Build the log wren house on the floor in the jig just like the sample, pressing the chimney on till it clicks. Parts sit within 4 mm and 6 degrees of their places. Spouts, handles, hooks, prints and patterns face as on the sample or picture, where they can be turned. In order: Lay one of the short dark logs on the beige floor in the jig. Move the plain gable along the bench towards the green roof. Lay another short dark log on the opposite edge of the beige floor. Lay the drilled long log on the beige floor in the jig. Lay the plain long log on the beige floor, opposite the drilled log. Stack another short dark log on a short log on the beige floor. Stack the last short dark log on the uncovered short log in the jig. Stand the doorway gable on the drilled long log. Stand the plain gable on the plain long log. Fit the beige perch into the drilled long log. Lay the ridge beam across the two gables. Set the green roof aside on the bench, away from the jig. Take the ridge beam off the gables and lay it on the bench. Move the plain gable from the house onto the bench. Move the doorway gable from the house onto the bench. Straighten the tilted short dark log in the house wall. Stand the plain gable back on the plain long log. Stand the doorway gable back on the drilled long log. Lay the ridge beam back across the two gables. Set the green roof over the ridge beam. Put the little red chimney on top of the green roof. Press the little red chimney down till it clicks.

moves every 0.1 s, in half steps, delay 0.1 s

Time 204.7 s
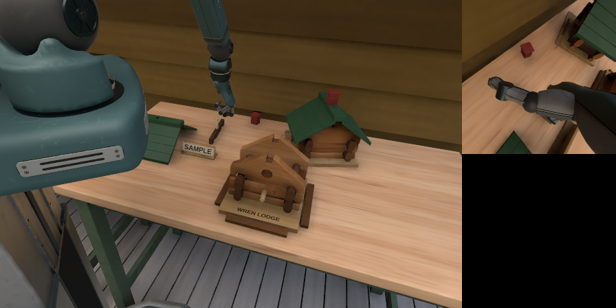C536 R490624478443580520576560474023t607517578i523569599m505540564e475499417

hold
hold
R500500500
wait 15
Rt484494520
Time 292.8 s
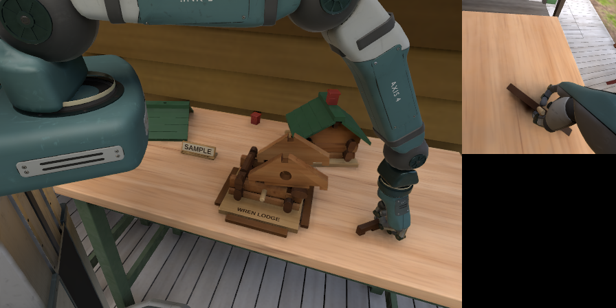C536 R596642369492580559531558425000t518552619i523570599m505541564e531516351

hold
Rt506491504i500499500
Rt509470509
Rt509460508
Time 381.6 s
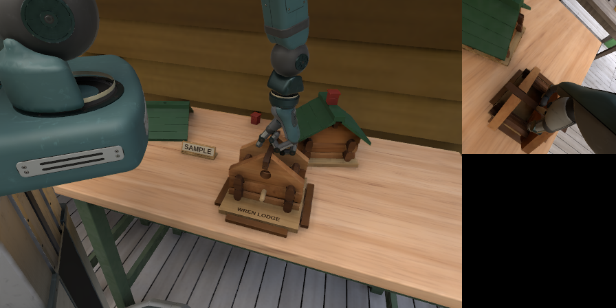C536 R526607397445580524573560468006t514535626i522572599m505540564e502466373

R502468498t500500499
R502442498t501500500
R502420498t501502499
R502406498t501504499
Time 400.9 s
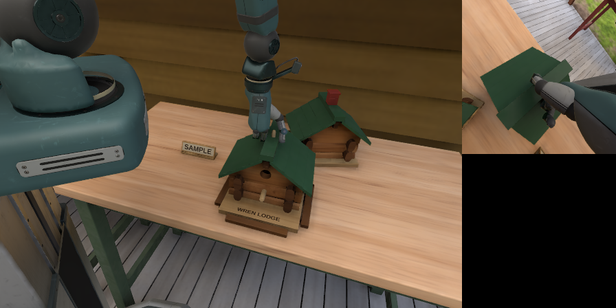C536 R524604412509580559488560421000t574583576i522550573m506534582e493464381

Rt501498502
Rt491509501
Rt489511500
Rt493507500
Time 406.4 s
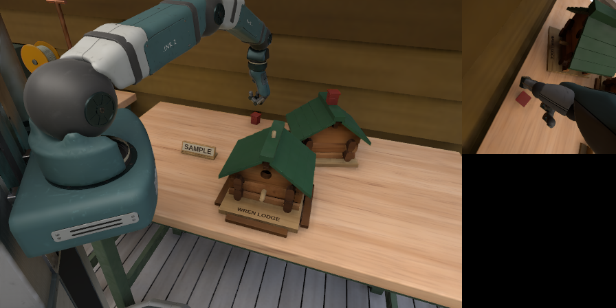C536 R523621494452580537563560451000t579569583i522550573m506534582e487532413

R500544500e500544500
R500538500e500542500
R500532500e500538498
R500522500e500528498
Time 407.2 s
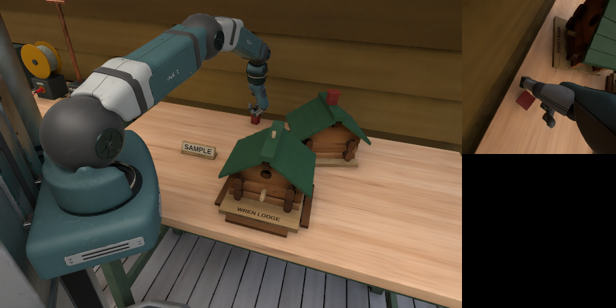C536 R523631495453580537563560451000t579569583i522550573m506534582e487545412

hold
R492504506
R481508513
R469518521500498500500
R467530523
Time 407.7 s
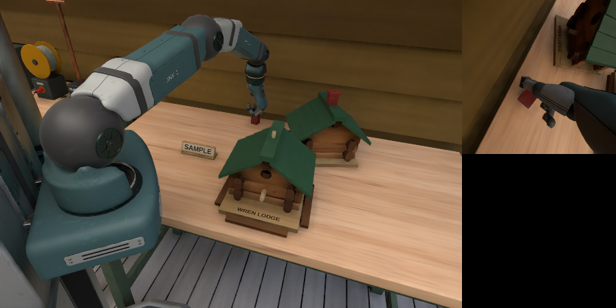C536 R521632496452580537563560451000t579569583i522550573m506534582e486546413

R477542517
R489550512
R500540506
R502526504
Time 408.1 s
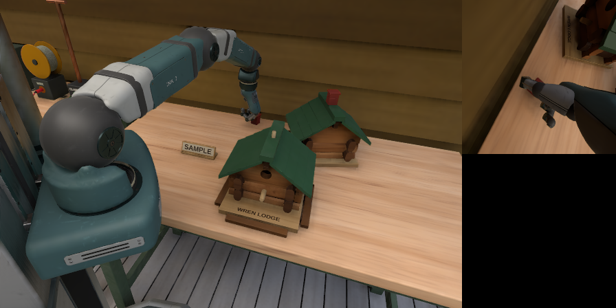C536 R516640500452580536563560451000t579569583i522550573m506534582e484554416

hold
R502504500
hold
hold
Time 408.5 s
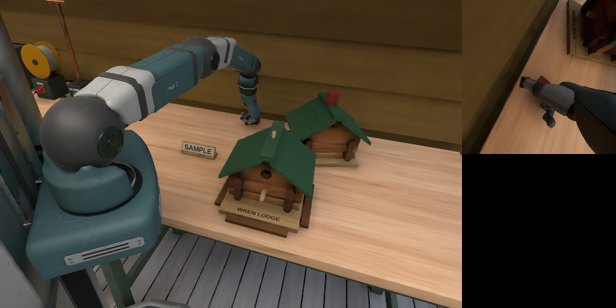C536 R517643500452580536563560451000t579569583i522550573m506534582e484558416

Rt490507502
hold
Rt491507500
Rt491508497
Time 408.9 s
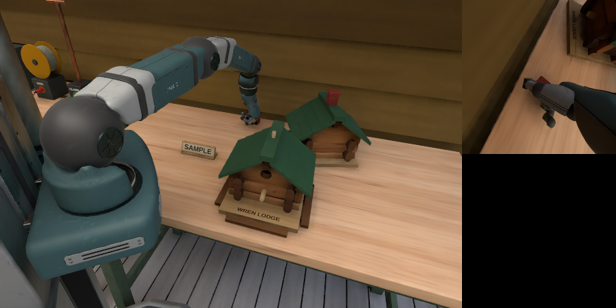C536 R517643500452580537563560451000t571575584i522550573m506534582e484558416

Rt490509495
Rt489509494
Rt490508495
Rt490507495
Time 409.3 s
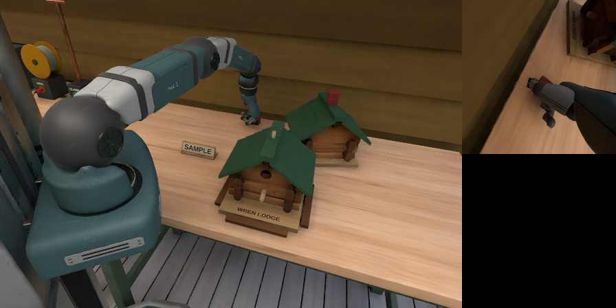C536 R517643500452580537563560451000t568581580i522550573m506534582e484558416

hold
hold
R500492498
R500482494
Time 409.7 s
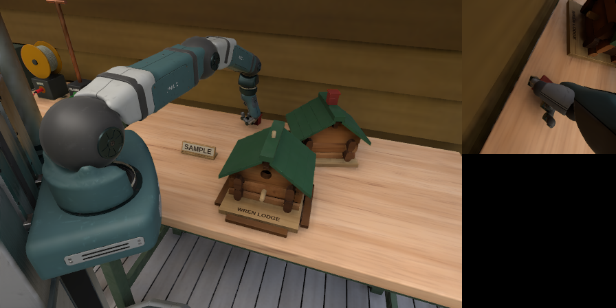C536 R517643500452580537563560451000t568582578i522550573m506534582e484558416

R501466484
R501454470500498500500
R504440452500496500500
R505432436500496500500
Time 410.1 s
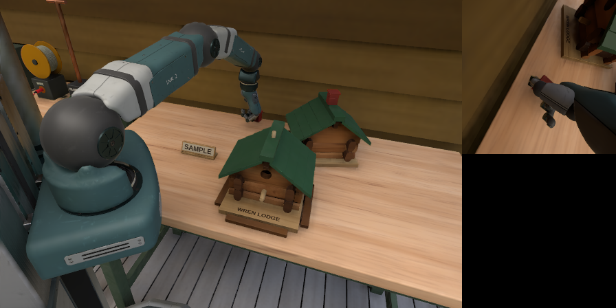C536 R517636496452580536564560452000t568582578i522550573m506534582e484542413

R503428424500496500500
R504428418500494500500
R506426414498494500500
R506426414498494502500
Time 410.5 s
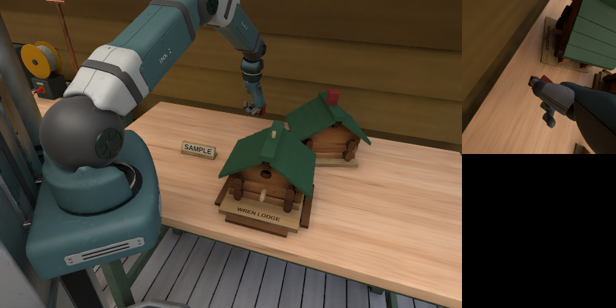C536 R518621480451580535566560455000t568582578i522550573m506534582e483519402

R506428414498494502500
R506428414498494500500
R506426414500494500500
R506426414498494500500
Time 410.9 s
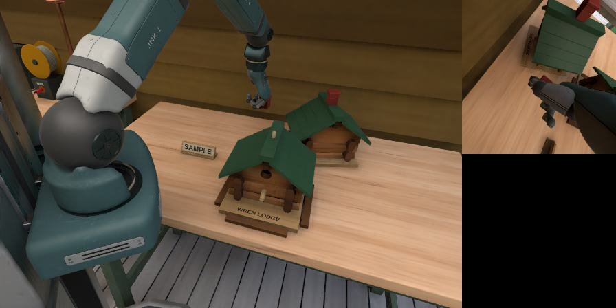C536 R519606462450580533567560457000t568582578i522550573m506534582e480502388

R506428414498492502500
R508434412498492502500
R508446408498494502500
R506458404498494500500
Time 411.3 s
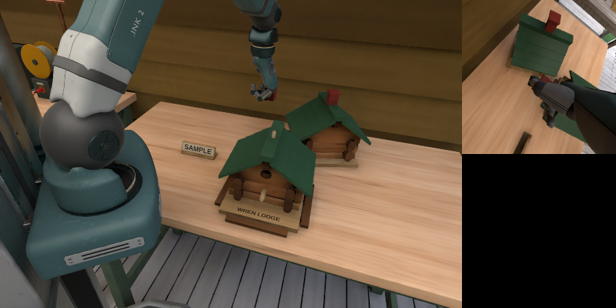C536 R520592444448580531569560460000t568582578i522550573m506534582e475491373

R506476398500492500500
R507488394500492500500
R509496390498492502500
R509500390498492502500
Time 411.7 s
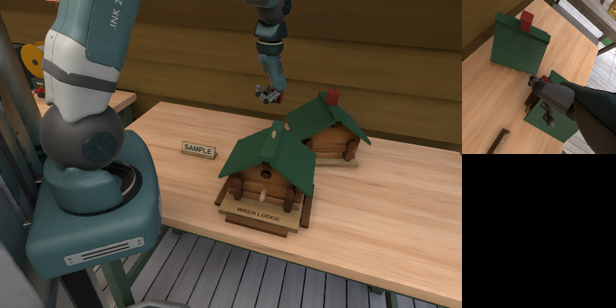C536 R521587422447580529571560463000t568582578i522550573m506534582e469485360

R509504392500492502500
R506506398500492500500
R506510412
R505514430
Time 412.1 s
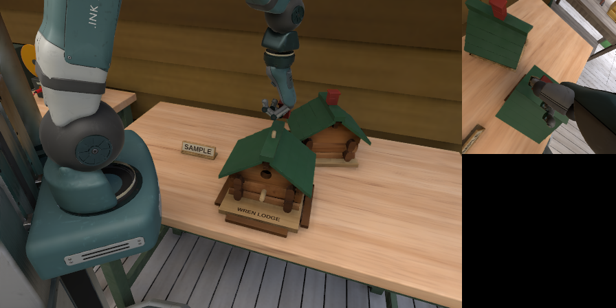C536 R523588403446580526573560466000t568582578i522550573m506534582e466482353

R504514454
R501512474
R501506488500498500500
R500502496
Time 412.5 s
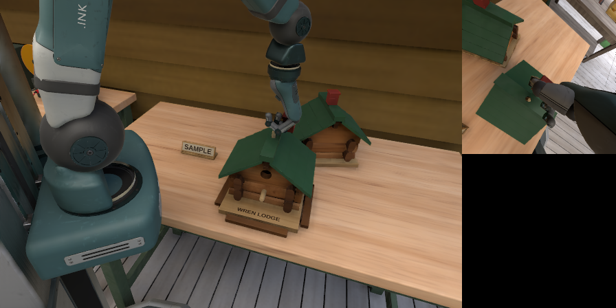C536 R523591392445580525573560467000t568582578i522550573m506534582e465482350

hold
hold
hold
R496500504
R488502507500502500500
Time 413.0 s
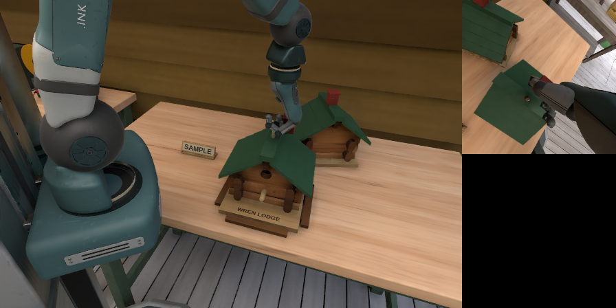C536 R523591392445580525573560467000t568582578i522550573m506534582e465482350

R479502511500504500500
R473502515500506500500
R471504517500506500500
R471506517
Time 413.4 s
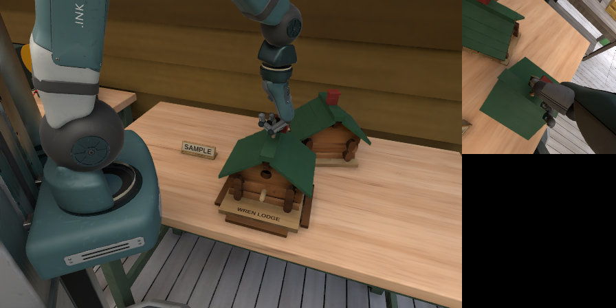C536 R518592395446580527572560465000t568582578i522550573m506534582e462481349

R481504511500504502500
R490502506
hold
hold
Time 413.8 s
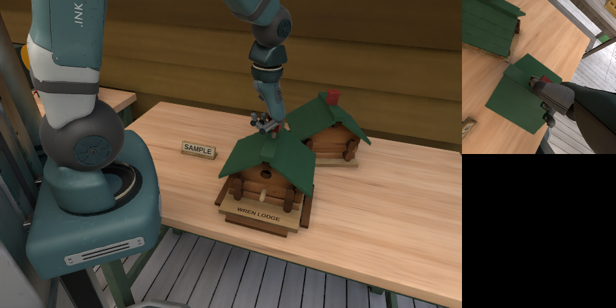C536 R515592396446580527571560463000t568582578i522550573m506534582e461481350

hold
R500504500
R500508500
R500510500
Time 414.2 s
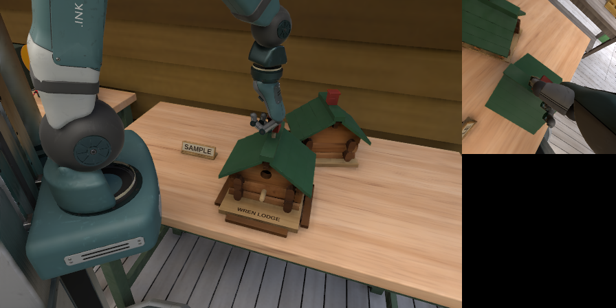C536 R515593396446580527571560463000t568582578i522550573m506534582e461481350

R500512500
R500512500
R500512498
R502510496
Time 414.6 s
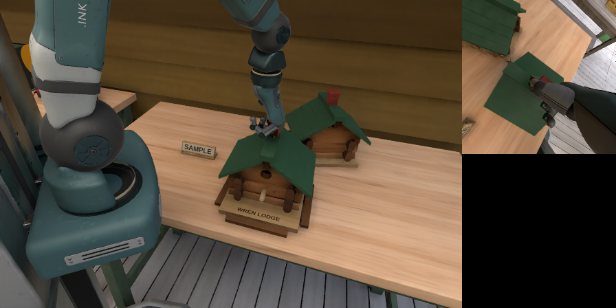C536 R515595396446580527571560463000t568582578i522550573m506534582e463481351

R502510496
R500510498
R498506498500500500500
hold
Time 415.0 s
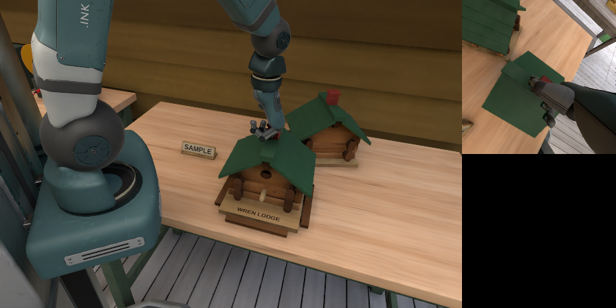C536 R515597396446580527571560464000t568582578i522550573m506534582e464482351

R500500498
hold
Rt511490506
Rt522475510
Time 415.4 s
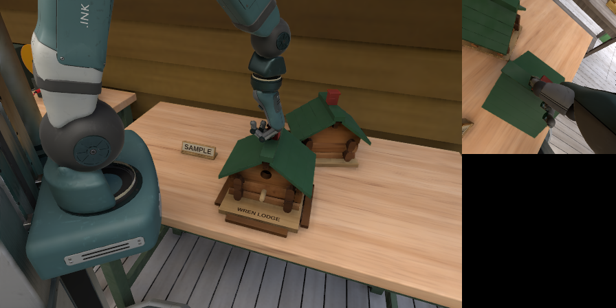C536 R515597396446580527571560464000t569582578i522550573m506534582e464482351

Rt523467511
Rt516478505
Rt501503497
Rt494515494
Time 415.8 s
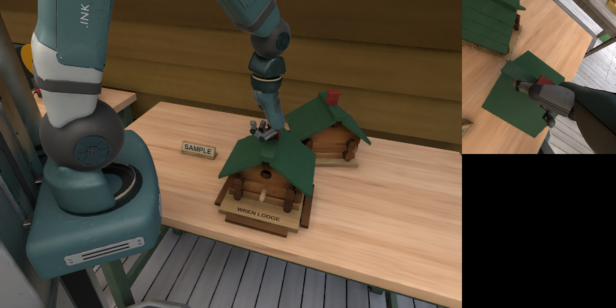C536 R515597396446580527571560463000t593554588i522550573m506534582e464482351

Rt492515495
Rt494508497
Rt497504499
hold
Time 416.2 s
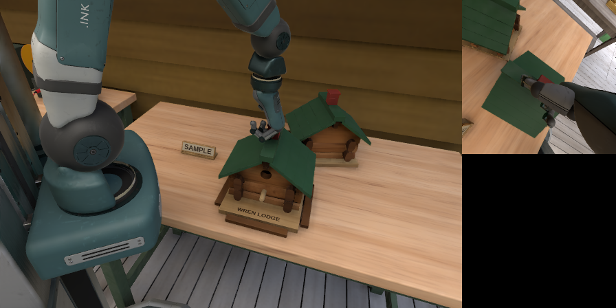C536 R515597396446580527571560463000t585569582i522550573m506534582e464482351

hold
R498492498
R498480494
R500466490
R505456488
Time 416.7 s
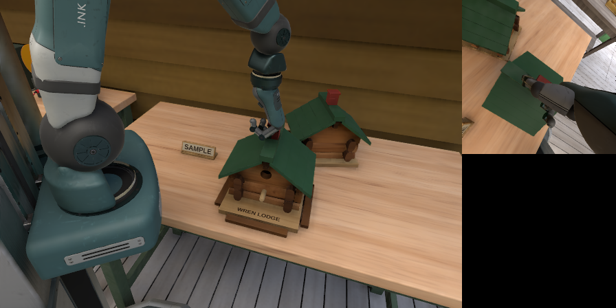C536 R515593395446580527571560463000t584570583i522550573m506534582e461481349

R517460483
R527472477
R529486477
R523494483
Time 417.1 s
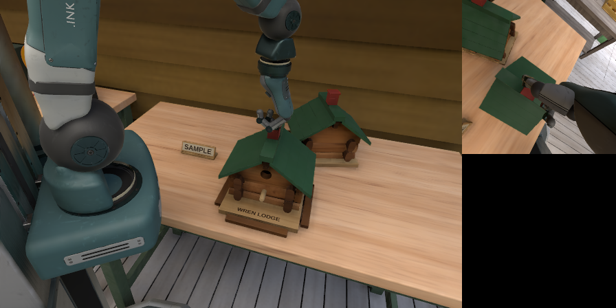C536 R519587391446580527571560463000t584570583i522550573m506534582e460480347

R512498491
hold
hold
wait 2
R498502510
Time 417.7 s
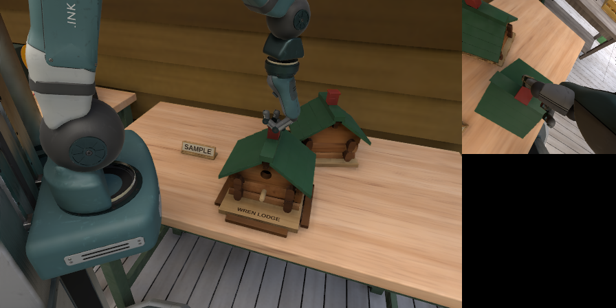C536 R521587389446580527571560463000t584570583i522550573m506534582e461481347

R493502522
R490502538
R488502546
R490504540
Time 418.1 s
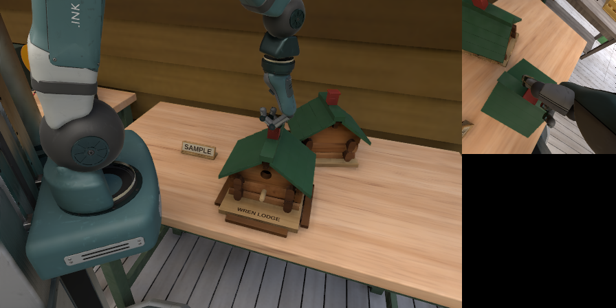C536 R520587395446580527571560463000t584570583i522550573m506534582e461481348

R493504528
R495502514
hold
hold
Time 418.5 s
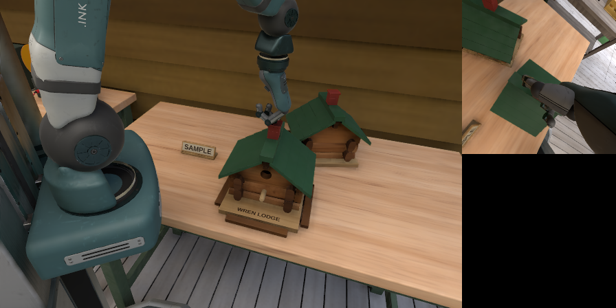C536 R518588400446580527571560463000t584570583i522550573m506534582e462481351

hold
R500502500
R500506500
R500510500
R500512500
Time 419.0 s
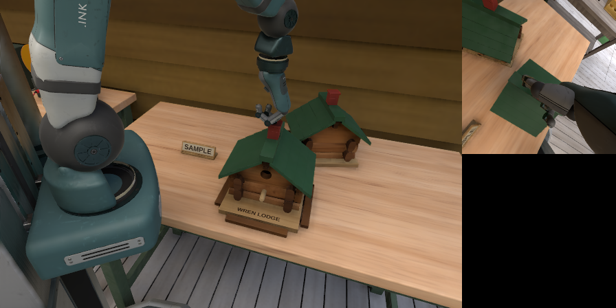C536 R518589400446580527571560463000t584570583i522550573m506534582e463481351

R500516500
R500518500
R498522500
R496524500
